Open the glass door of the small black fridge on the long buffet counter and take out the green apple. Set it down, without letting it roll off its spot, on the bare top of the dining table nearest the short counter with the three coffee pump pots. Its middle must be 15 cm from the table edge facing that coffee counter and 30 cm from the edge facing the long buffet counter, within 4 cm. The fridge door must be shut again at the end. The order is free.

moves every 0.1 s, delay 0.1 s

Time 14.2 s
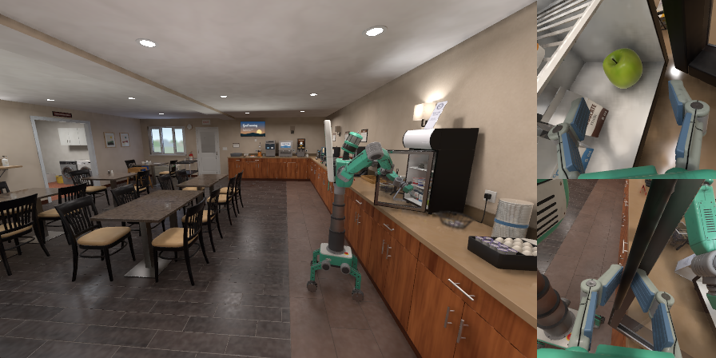C511 R752582702515538591599499484012e685525604 L849633695548545425412526460088e799565804

L517516474
L517514476
L515512478
L513511481499499500500
L511509484
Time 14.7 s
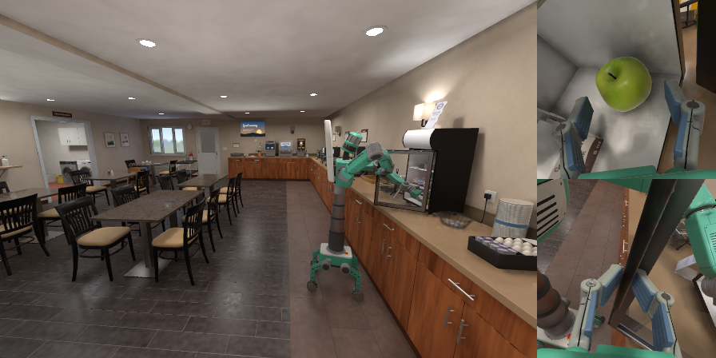C511 R752582702515538591599499484012e685524604 L857641681549546425413526459081e796576788

L510508487
L507506491
L505503494
L503501497
L501500500
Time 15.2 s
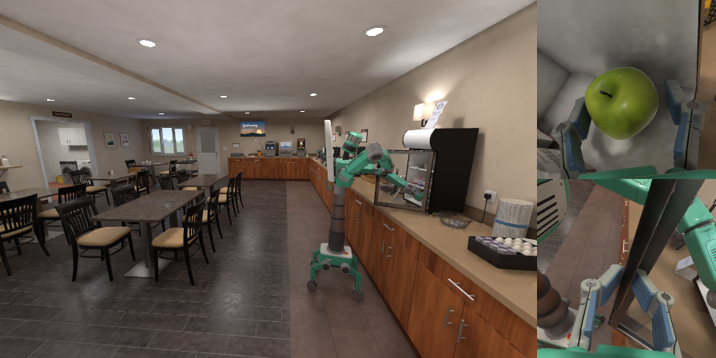C511 R751582702515538591599499484012e685524604 L862645674549545425413526458081e793584778

hold
hold
L500499501500500500460
L500499501500500500460
L500499501500500500460
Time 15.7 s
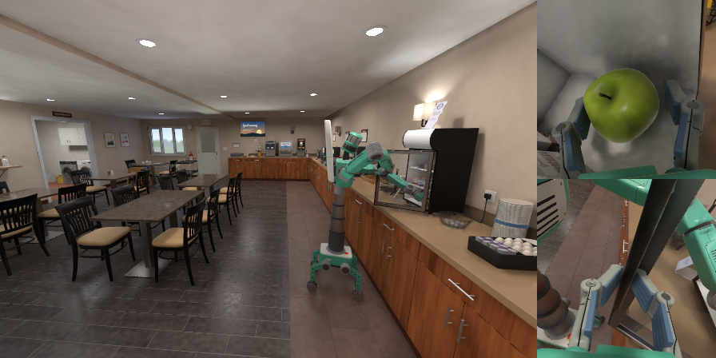C511 R752582702515538591599499484012e685524604 L862645674549545425413526458081e793584778

hold
L500500501500500500460
L500500501500500500490
L500500501500500500490
L498497504500500501490
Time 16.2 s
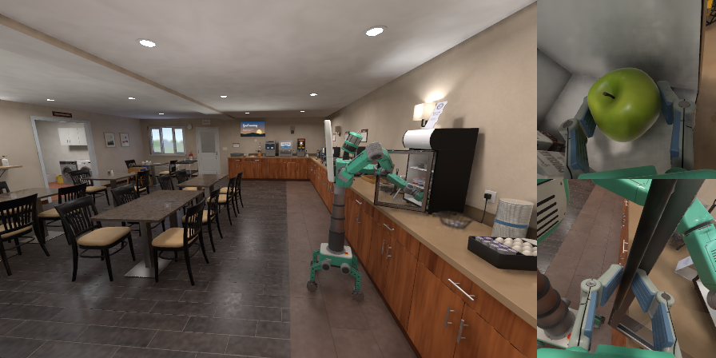C511 R752582702515538591599499484012e685524604 L862645674549545425413526458064e793584778

L496494508
L494489513500500500500
L490486517
L486483523
L483482527e507474530
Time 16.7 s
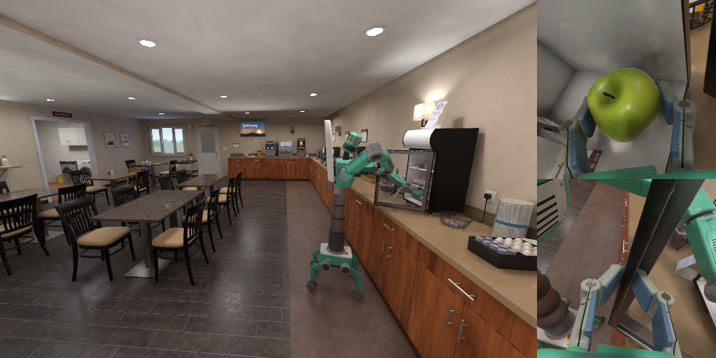C511 R751582702515538591599499484012e685524604 L858641680549545426413526458064e796578785

L479480532e505471536
L476479537e504473540
L475480540e501475544
L474481542499501501500e499479544
L472485543499501503500
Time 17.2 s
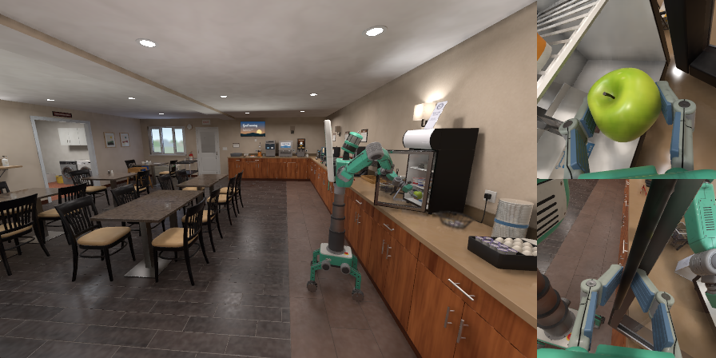C511 R752582702515537591599499484012e685524604 L846630699549545425413526458064e798563807

L471489543499500505500
L471494543499499506500
L471497543500499508500
L470499544500499509500
L470500544500498510500
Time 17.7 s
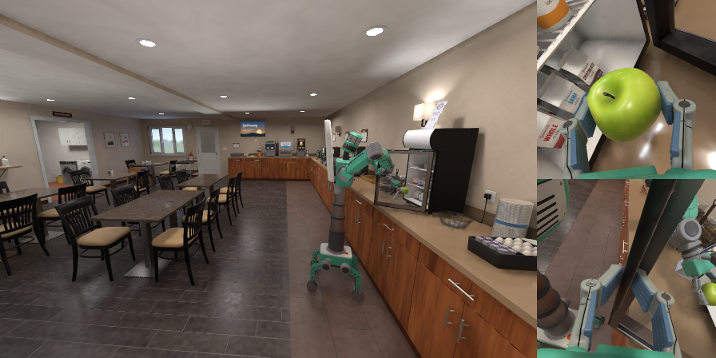C511 R752582702515537591599499484012e685525604 L830626723545549425411516457064e795555832

L473502545500498509500
L476503547501499509500
L480504549502499508500
L484504549502498507500e475490537
L487505548502498506500e473491535
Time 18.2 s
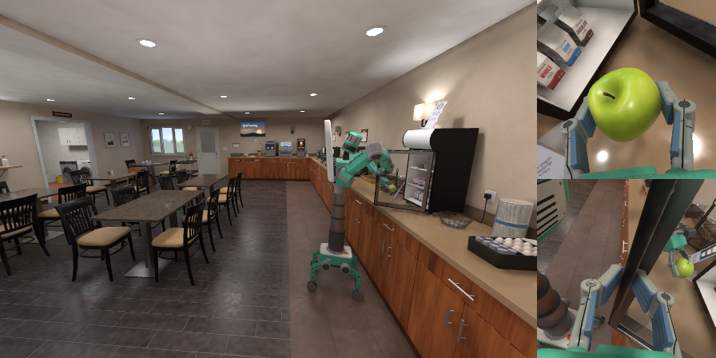C511 R752582702515537591599499484012e685525604 L817628747540556427411503454064e785551856

L490506547503498505500
L494506541503499503500
L497505533503499502500
L499504524502499502500
L500502516
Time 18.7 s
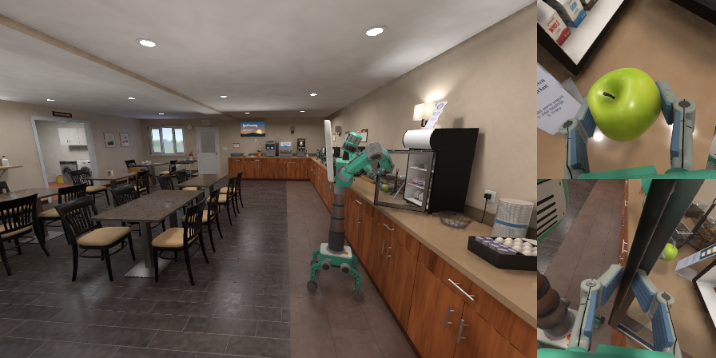C511 R752582703515538591599499484012e685525604 L812632772538561430413498451064e771548873

L500500507
L500499501
L500499499501500501500
hold
hold
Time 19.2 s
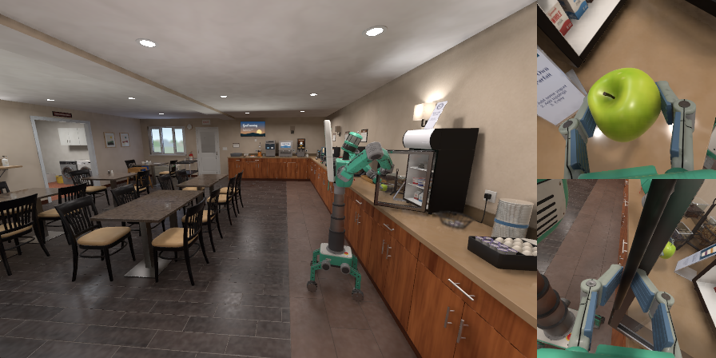C511 R752582702515538591599499484012e685525604 L812632775537562431413498451064e768547875

hold
hold
L500498498
L499498497
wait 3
R508502504499503500500
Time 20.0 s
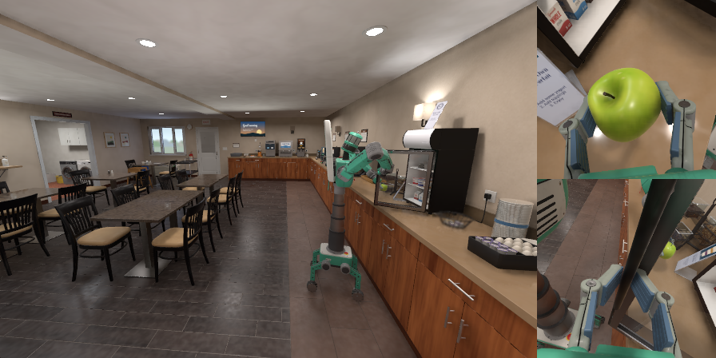C511 R752582702515538591599499484012e685525604 L812632774537562431413498451064e768547874

R513503512499506501500
R518503520499509501500
R522503524499511500500 L501499499
R527503529499513500500
R532503533499515500500
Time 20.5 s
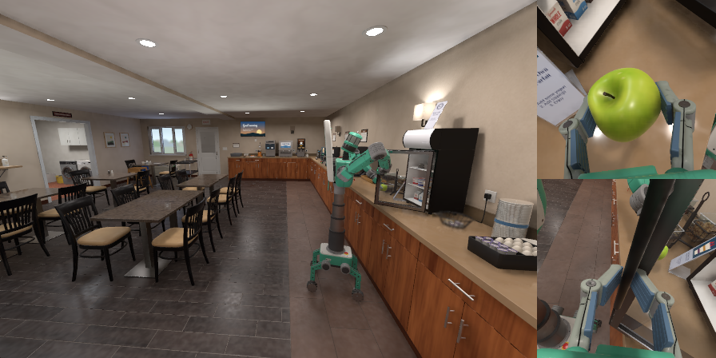C511 R757582712525538589596500473012e693525606 L812632775537562431413498451064e768547874

R537504534499516499500
R539504532500516499500
R541504529500516500500e553532522
R543504528500516500500
R546504526499517500500
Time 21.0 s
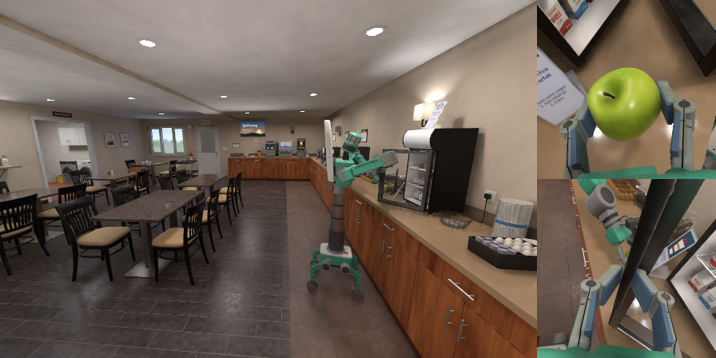C511 R775582733549538579585500448013e720541613 L812632775537562431413498451064e769547874

R548504523499517500500
R549504520499517500500
R549505516499517500500
R548505513499516500500
R547505509499515500500
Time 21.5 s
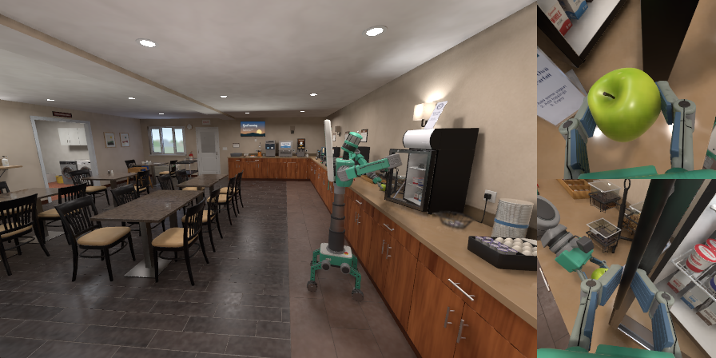C511 R797582747568538563568500427013e740546634 L812632775537562431413498451064e769547874

R544505506499514500500
R541505503499514500500
R537505500499512500500
R533505499499511500500
R529505497499510501500
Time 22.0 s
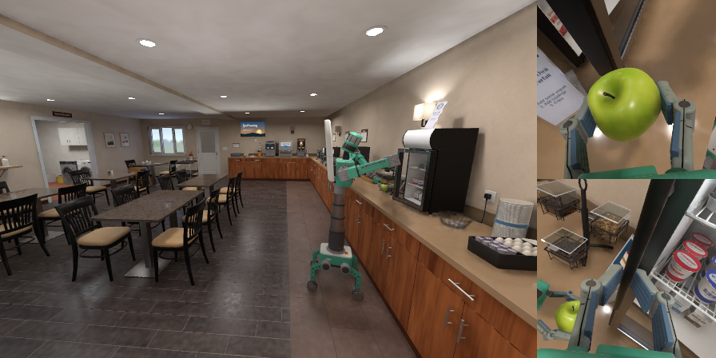C511 R822582755582537543546500411013e748547652 L812632775537562431413498451064e769546874

R525505496499509501500
R521505495499508501500
R517505494499507501500
R512505494499505501500
R511505494499504500500
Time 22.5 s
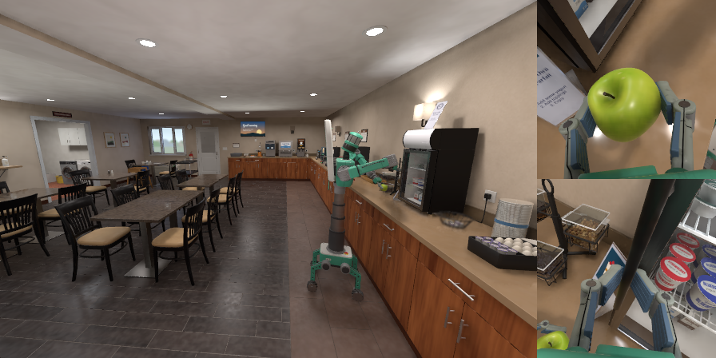C511 R835582756587537532534500406012e750549663 L813632775537562431413497451064e769546874

R512505493
hold
L503500500500500500500
L502500499
R511505493499502500540
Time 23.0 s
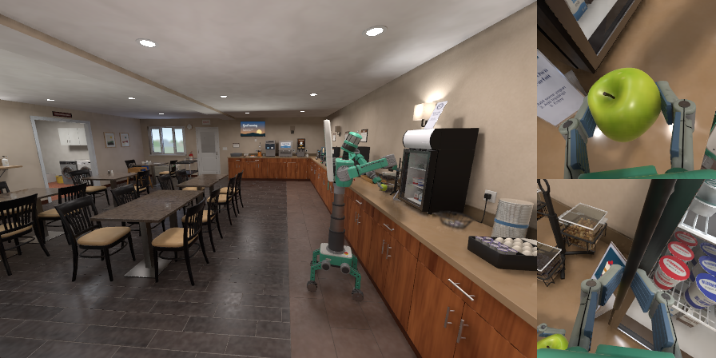C511 R835582757588538529532500405012e751549665 L812632774537562431413498451064e769547874

R511505493499502500540
R511505494500502500540
R508503496500501500540
R504500497500501499521
R500498500500500499500
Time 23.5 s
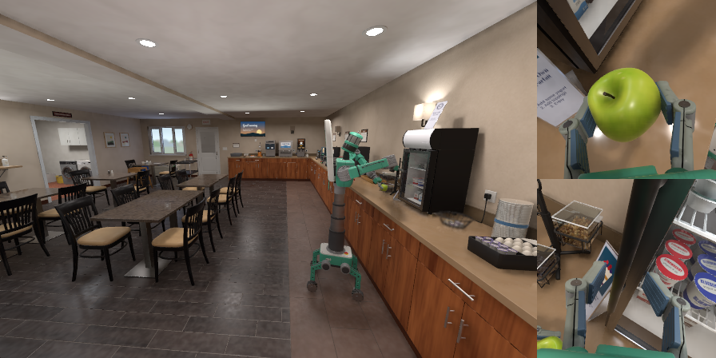C511 R838584755588538528530500405049e751550665 L813632774537562431413498451064e769547874

hold
hold
R498497497
R492495493499500500500
R483493487
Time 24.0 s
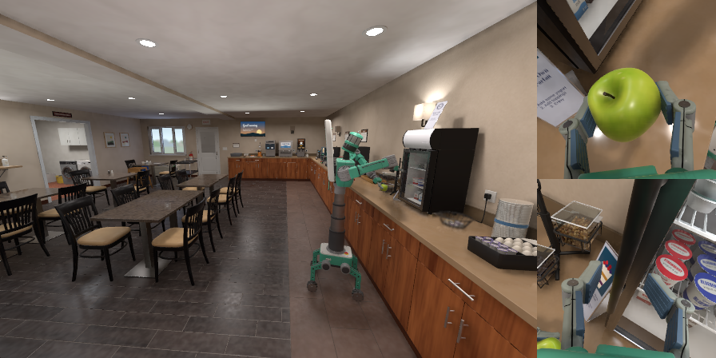C511 R838584755588538527530499405056e751550665 L813632774537562431413498451064e768547874

R473491479499500501500
R468491470499501502500
R467493462499502503500
R468497458500502503500
R471499456500502504500
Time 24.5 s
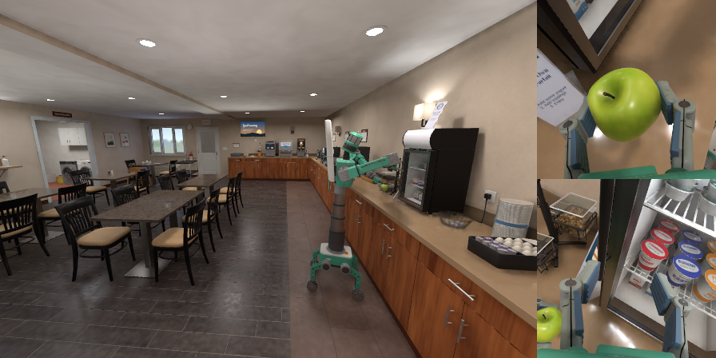C511 R825581742588541525528498404060e746543650 L812632774537562431413498451064e768547874

R473500454499503504500
R475501453499504504500
R476503453500503504500
R478505454500503505500
R480505456500504505500
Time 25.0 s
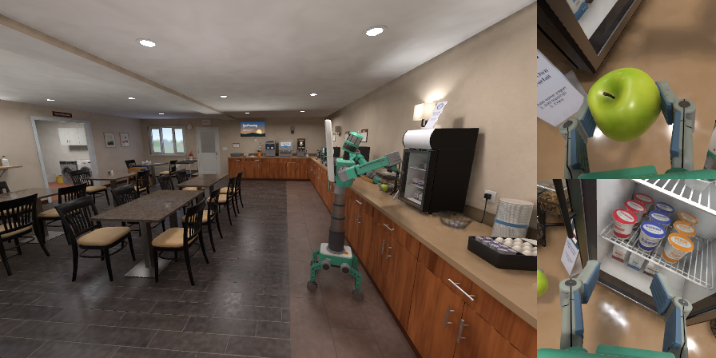C511 R811581718586546521524500403060e734540628 L812632774537562431413498451064e768547874

R483503462500503504500
R487503469500502503500
R490503477500502502500
R493502485500502502500
R496500492
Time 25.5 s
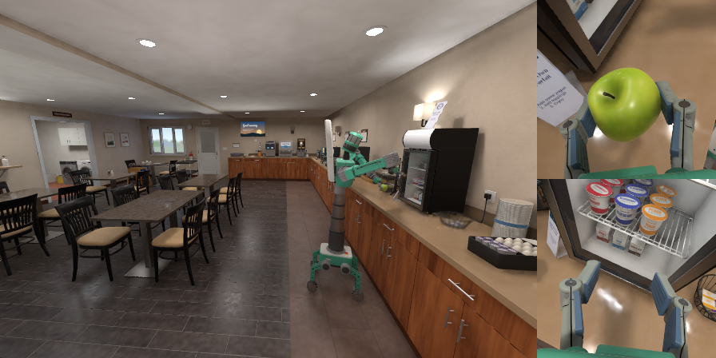C511 R803584699584551517519502402060e722541614 L812632774537562431413498451064e768547875

hold
hold
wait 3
R498498500
hold
hold
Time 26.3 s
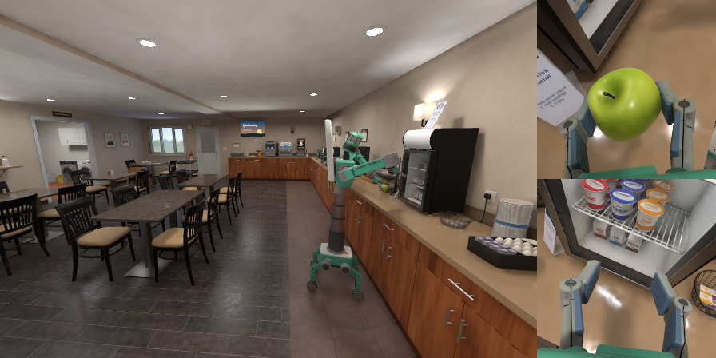C511 R802584698584552516518502402060e721541613 L813632774537562431413498451064e768547875

hold
B499500501
B496500504
B492500509
B487501515
B483501520
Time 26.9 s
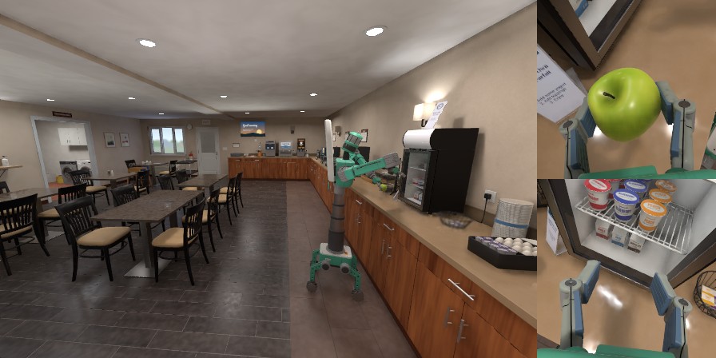C511 R802584699584552517519502402060e721541614 L812632775538562432413498450064e765547876

B478501524
B474501529
B470501534
B466501538
B462501543
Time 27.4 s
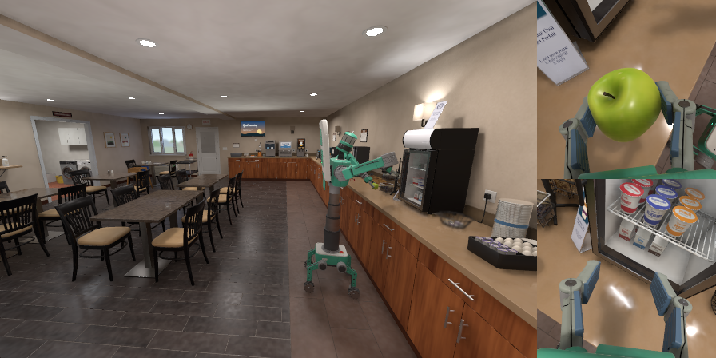C511 R793584716581552526529502404060e722541623 L795632793545562436419498442064e739547888

B458500547
B454500551
B451501555
B448501559
B445500562
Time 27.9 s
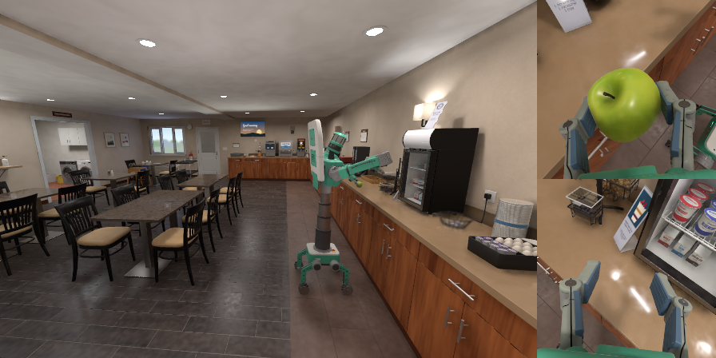C511 R774584743575552540546502411060e721541639 L762632819556562445431498428064e689547903

B442500566
B439500569
R497498497 B437499572
B434499575
B432499576
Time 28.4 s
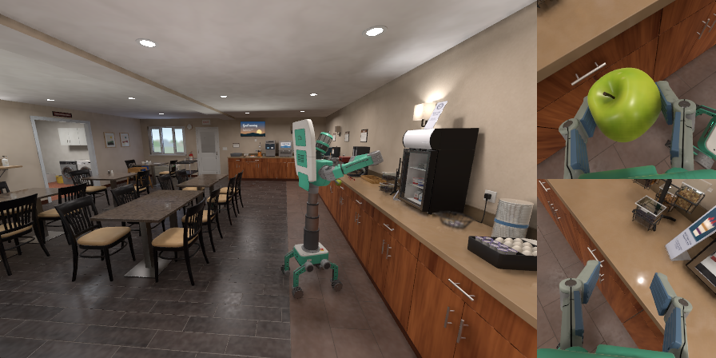C511 R740584775563552558567502426060e716541659 L709632845568562461451498413064e618547907

B430499578
B429499581
B428499582
B427499582
B426499583
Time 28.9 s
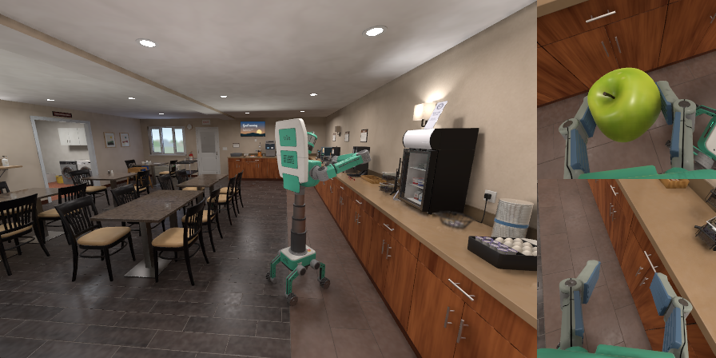C511 R691584799542552574586502449060e702541681 L640632857576562483480498402064e536547889

B425499585
B425499585
B425498585
B425498584
B425499584
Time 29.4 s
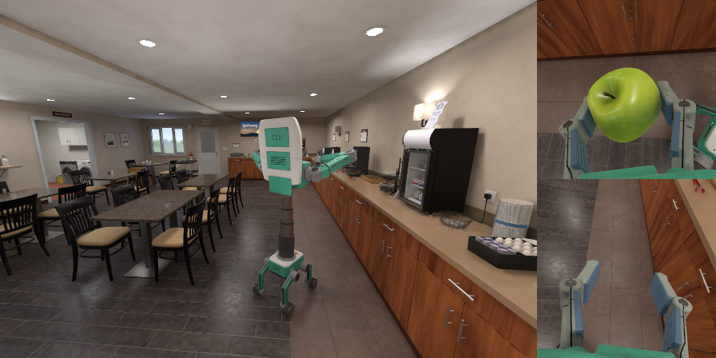C511 R634584808517552583598502479060e682541699 L567632846578562508512498401064e458547844

B427499583
B428499582
B429499581
B431499578
L501498498 B432499576
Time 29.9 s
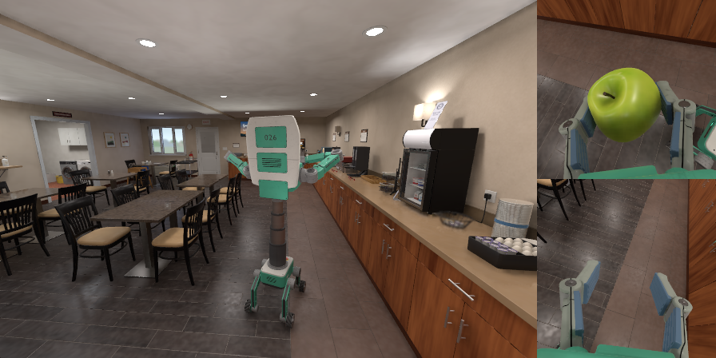C511 R578584798490552585599502511060e657541710 L502632814572562532542498409064e400547777

B434499575
B437499572
B439500569
B442500565
B445500562
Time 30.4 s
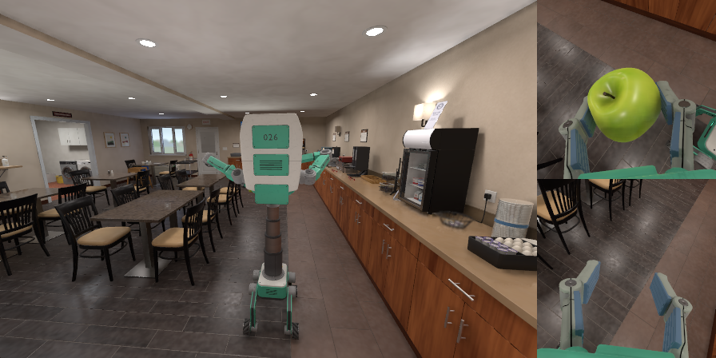C511 R533584775467552579593502538060e633541712 L456632769560562550566498425064e367547706

B448500559
B451501555
B455501551
B459501547
B462500543
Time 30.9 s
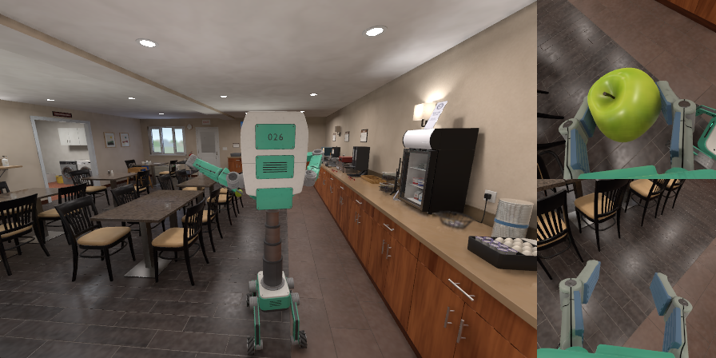C511 R503584748451552570582502557060e614541710 L429632726547562562581498441064e356547645

B466500538
B470501534
B474501529
B479501524
B483501519
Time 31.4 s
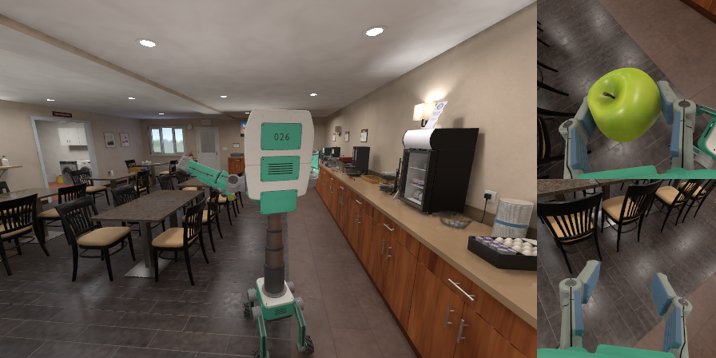C511 R488584728441552562573502568060e603541706 L418632696538562568588498453064e357547605

B487501515
B492500510
B496500504
B499501501
B502504499
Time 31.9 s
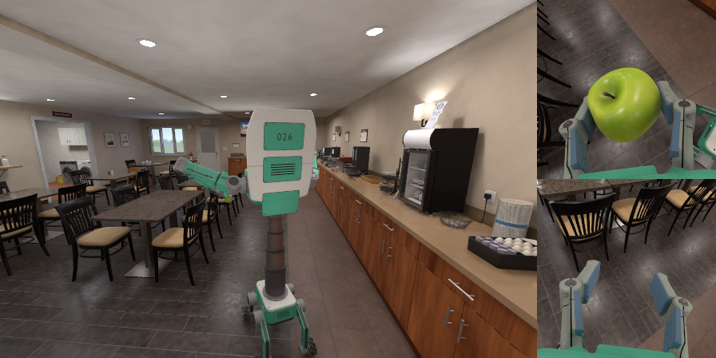C511 R483584721438552559570502572060e599541704 L414632685535562570590498457064e358547591

B504509498
B505513498
B506518497
B507522496
B508525496
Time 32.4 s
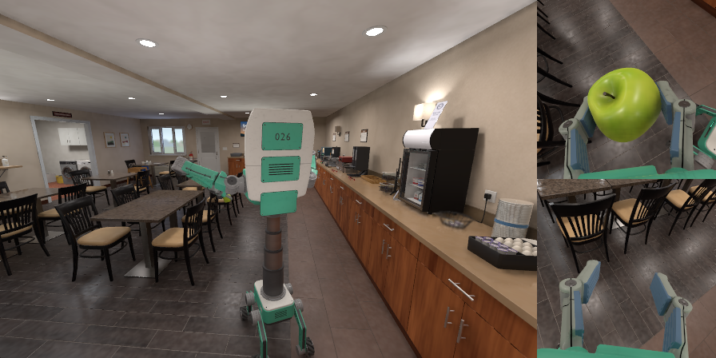C511 R479584722438552559570502571060e593541704 L410632687535563570590498457064e352547592

B510528495
B511533494
B512536494
B514539494
B515543493
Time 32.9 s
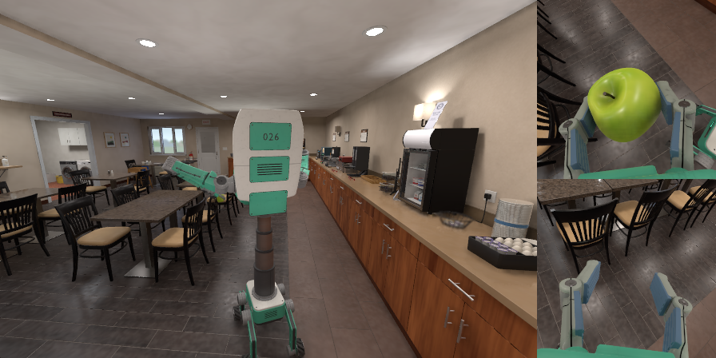C511 R463584723440552560572502570060e578541703 L394632689536562569589498455064e335547596

B516547492
B517550492
B518553492
B519555491
B520557490
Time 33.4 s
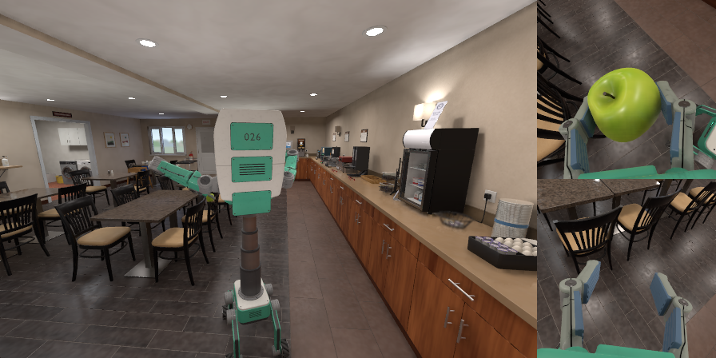C511 R442584725441552562573502568060e553541702 L372632693538562568588498453064e307547602

B521560490
B522563490
B522564490
B523565490
B523567489
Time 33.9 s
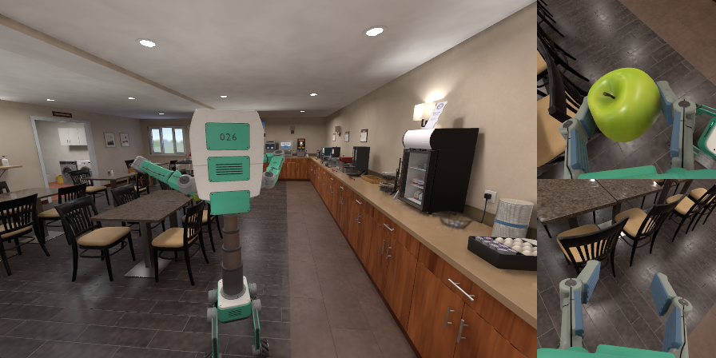C511 R413584729444552564576502565060e522541701 L341632699541562567586498449064e272547611

B524569488
B524570489
B524570489
B524570488
B525571488
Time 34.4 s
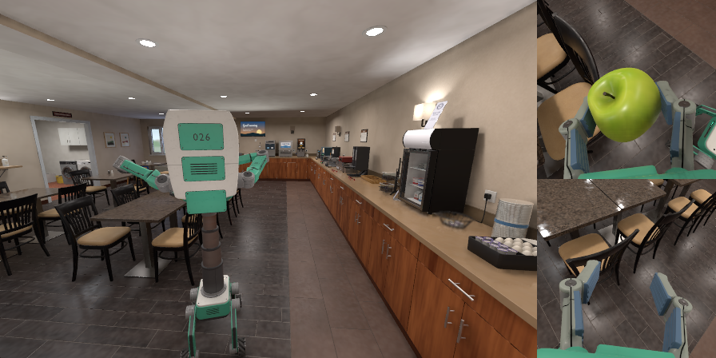C511 R375584735447552567579502562060e487541702 L302632709544562565584498445064e233547623

B525571489
B525571489
B525571488
B524569488
B524568489
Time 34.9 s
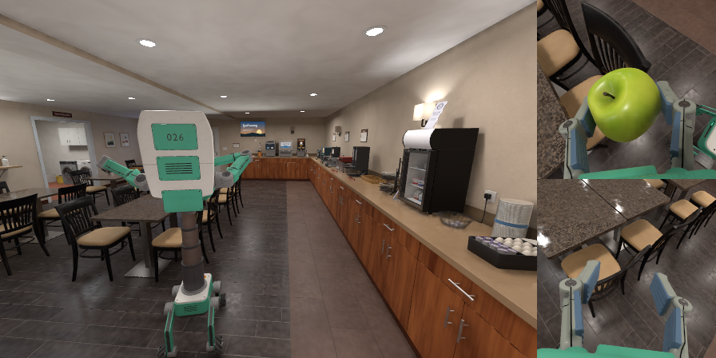C511 R340584742450552569581502558060e451541705 L266632720547562563581498442064e194547637

B523567489
B523566489
B522564490
B522562490
B521560490
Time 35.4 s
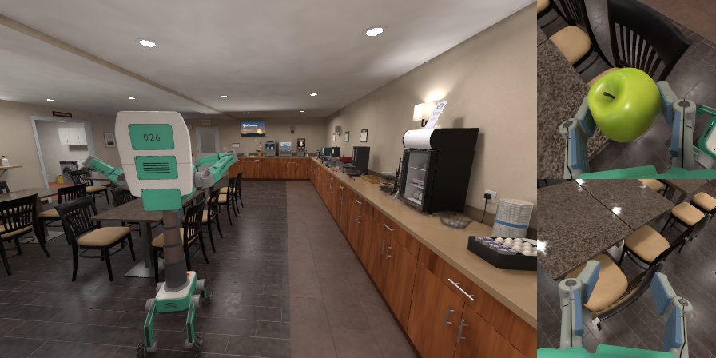C511 R307584751453552571584502555060e417541709 L233632731549562561579498438064e157547651

B520558491
B519555491
B518552491
B517550492
B516547493
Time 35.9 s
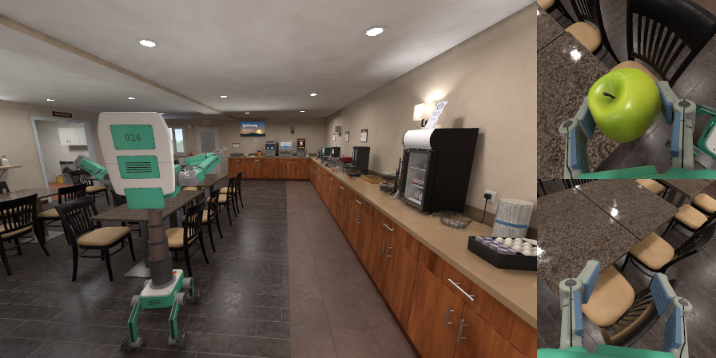C511 R282584758455552573586502552060e388541713 L207632741551562559577498436064e126547665

B515543493
B513539493
B512536494
B511533495
B510529495
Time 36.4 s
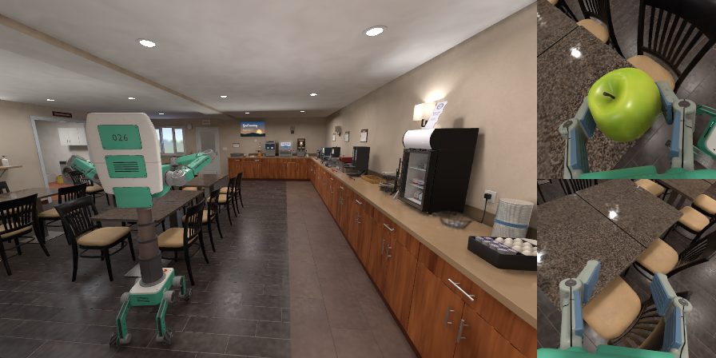C511 R261584765457552574587502549060e367541717 L186632750553562558575498434064e104547676

B509525496
B507521497
B506517497
B504513498
B503509499
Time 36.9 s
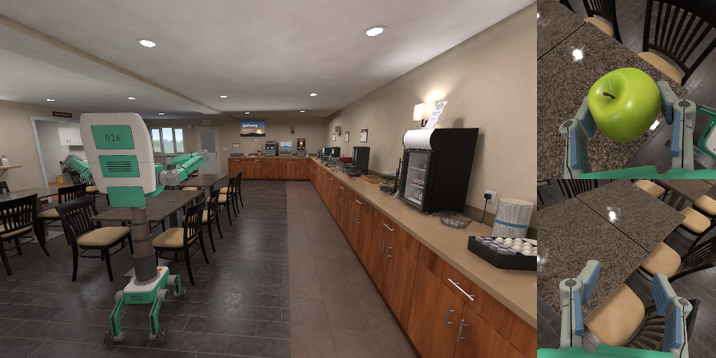C511 R248584770458552574588502548060e355541719 L172632756554562557574498432064e092547683

hold
hold
hold
hold
hold
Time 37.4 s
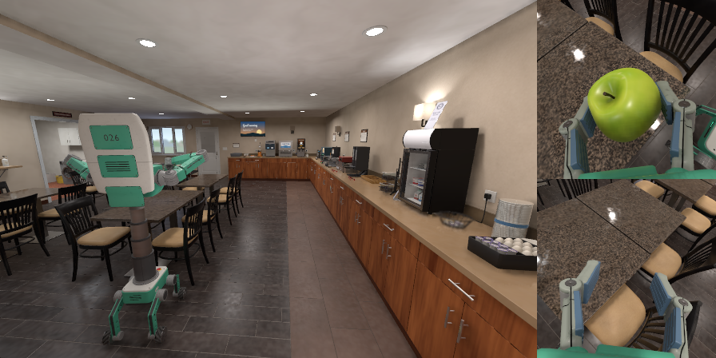C511 R247584771458552575588502548060e353541720 L171632757554562557574498432064e089547684

hold
hold
hold
hold
hold
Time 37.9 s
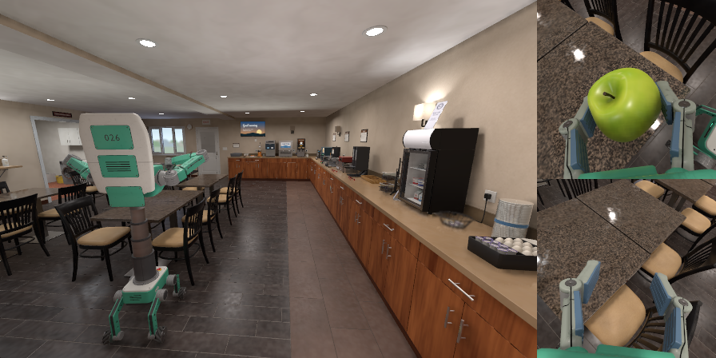C511 R247584771458552575588502548060e352541720 L171632757554562557574498432064e089547683

L497505505502498502500
L493513512504496505500
L489523519506494507500
L486529524508492508500
L485534526509492508500
